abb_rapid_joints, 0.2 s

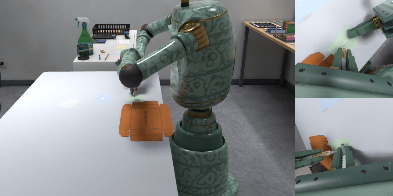R joints 72 55 -105 129 51 -31 98, 352 -68 781, 15 71 -69, 3 -70 -72, 10. L joints 76 32 -89 125 91 -80 61, 346 5 824, -6 -41 -91, -80 -52 29, 12. Torso joints 254. Base. Camera 307 1592 1405, -2 -93 -37, -100 2 0
T_ROB_R: MoveAbsJ [72.3,54.9,-105.0,129.0,51.5,-30.5,97.7], vmax, fine, tool0;
T_ROB_R: g_MoveTo 9.6;
T_ROB_L: MoveAbsJ [76.4,31.6,-89.0,124.9,90.8,-79.9,60.7], vmax, fine, tool0;
T_ROB_L: g_MoveTo 11.8;
Set_torso [254.2];
Set_base [0.0,0.0,0.0];

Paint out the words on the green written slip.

T_ROB_R: MoveAbsJ [72.1,54.7,-105.0,128.8,51.4,-30.7,97.8], vmax, fine, tool0;
T_ROB_R: g_MoveTo 0.4;
T_ROB_L: MoveAbsJ [76.7,28.6,-89.3,123.2,90.5,-80.2,62.1], vmax, fine, tool0;
T_ROB_L: g_MoveTo 0.3;
Set_base [0.2,-0.1,0.0];
